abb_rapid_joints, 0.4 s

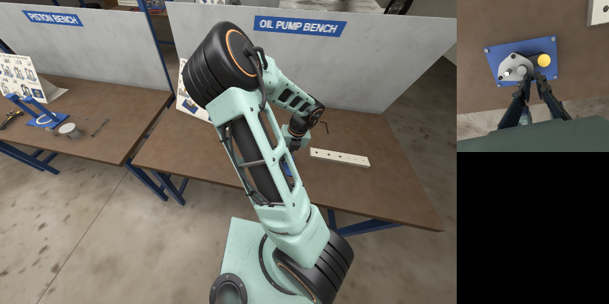R joints -56 48 -72 125 59 54 122, 416 -6 86, 0 -1 -100, 10 -99 1, 15. Torso joints 395. Base. Camera -10 151 671, 56 13 -82, 22 -98 0
MoveAbsJ [-56.2,47.7,-71.5,125.2,59.2,54.2,122.4], vmax, fine, tool0;
g_MoveTo 14.9;
Set_torso [395.1];
Set_base [0.0,0.0,0.0];

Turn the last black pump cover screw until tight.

MoveAbsJ [-56.6,45.7,-71.8,125.3,56.9,53.8,117.3], vmax, fine, tool0;
g_MoveTo 13.8;
